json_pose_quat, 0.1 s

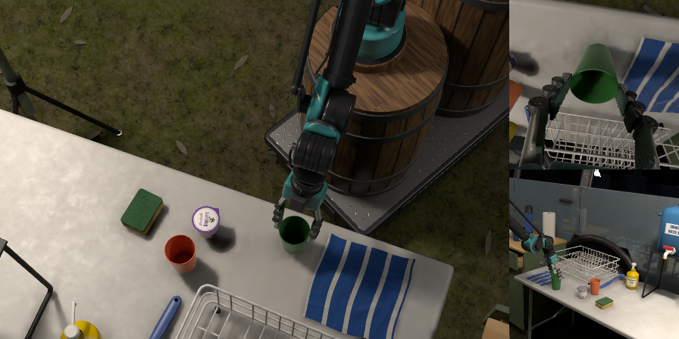R 719 246 101, 29 12 -95, -40 92 0, 68. Camera 1165 700 1891, -24 -32 -92, -76 65 -3
{"arm": {"position": [0.719, 0.246, 0.101], "rotation": [0.158, -0.200, 0.966, 0.031], "gripper": 0.068}}

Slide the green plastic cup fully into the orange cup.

{"arm": {"position": [0.719, 0.247, 0.104], "gripper": 0.062}}
